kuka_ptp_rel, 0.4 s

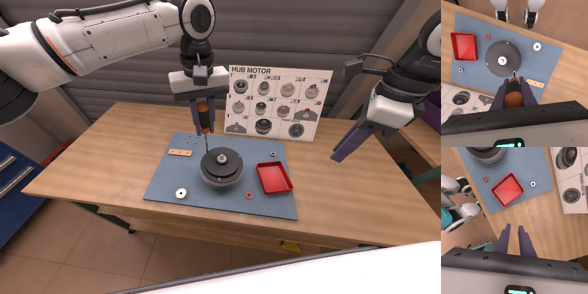R joints 102 80 -82 122 103 -105 1, 342 -353 209, 0 0 -100, 69 -72 -1, 22. L joints 101 7 -88 74 100 -97 -102, 484 -11 209, 0 0 -100, -17 99 0, 29. Torso joints 384. Base. Head -8 49. Camera 147 -11 510, 65 -9 -75, -14 -99 0

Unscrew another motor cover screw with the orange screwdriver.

L: PTP_REL {A1 -0.74, A2 0.03, A3 0.71, A4 0.10, A5 -0.80, A6 -0.32, A7 -31.36}
L: GRIP(0.0)
